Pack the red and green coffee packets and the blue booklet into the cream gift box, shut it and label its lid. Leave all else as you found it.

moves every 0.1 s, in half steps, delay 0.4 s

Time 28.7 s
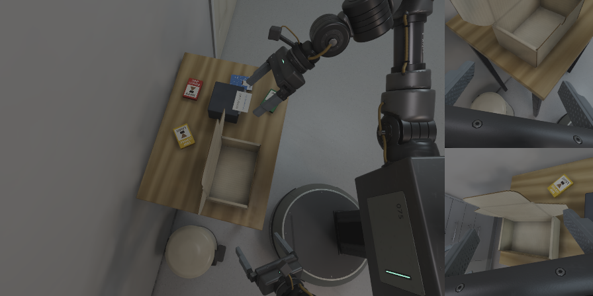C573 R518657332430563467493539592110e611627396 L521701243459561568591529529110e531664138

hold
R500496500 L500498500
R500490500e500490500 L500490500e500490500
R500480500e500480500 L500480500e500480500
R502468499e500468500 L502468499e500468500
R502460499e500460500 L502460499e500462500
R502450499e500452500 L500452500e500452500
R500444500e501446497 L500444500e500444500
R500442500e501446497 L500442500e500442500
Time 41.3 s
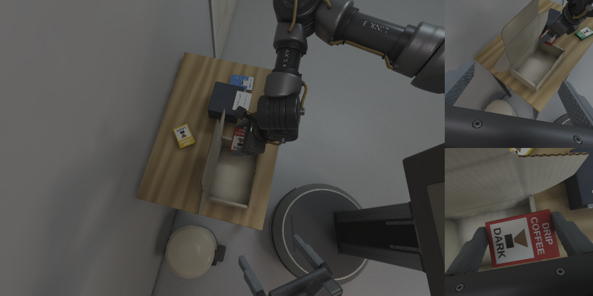C573 R508703317450586512524501597082e540623365 L521641243459561568591529529110e531604138

R497520486
R501508496
hold
hold
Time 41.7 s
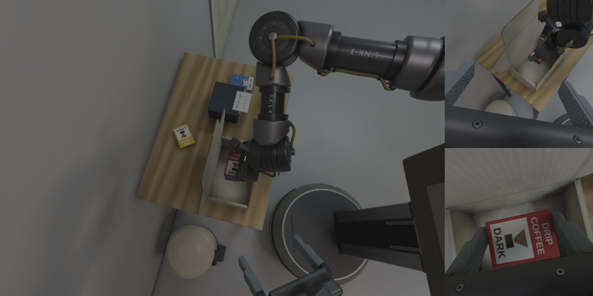C573 R504713301449585512524500597082e528621343 L521641243459561568591529529110e531604138

hold
hold
R497512503
R493526505500502500500
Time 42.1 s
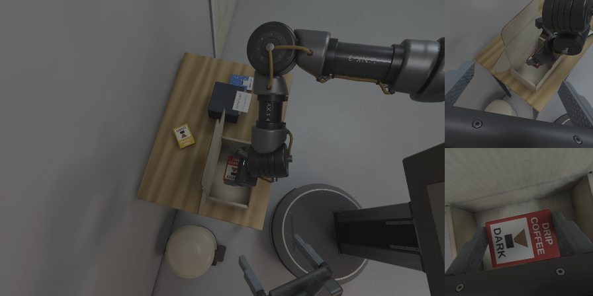C573 R503716299449585512524500597082e527623341 L521641244459561568591529529110e531604138

R488546509
R484558508
R483564506
R482564504500500500500
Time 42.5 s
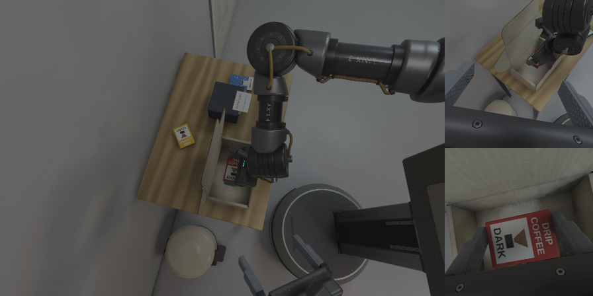C573 R503717299449585512524500597082e528623341 L521641243459561568591529529110e531604138

R486552503
R491538503
R494524502e500506494
R498514501500500500515e499504492
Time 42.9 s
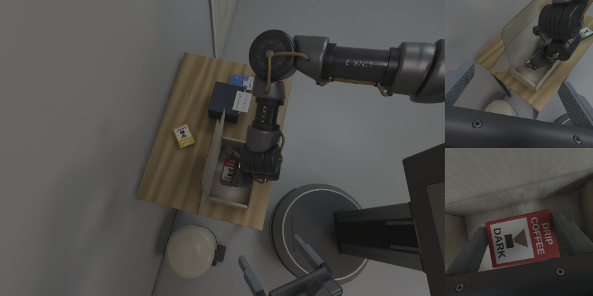C573 R500728301449585513525500597082e530631343 L521641243459561568591529529110e531604138

R499506498
hold
hold
hold
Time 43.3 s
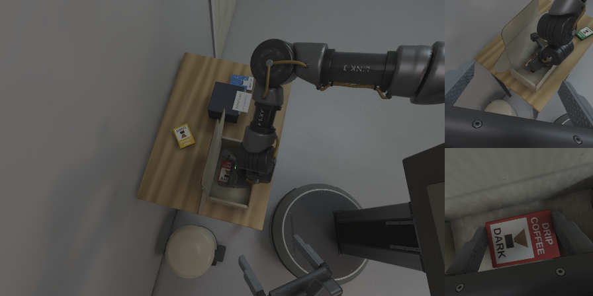C573 R498736301449585513525500597082e531635342 L521641243459561568591529529110e531604138

hold
hold
hold
R503488501
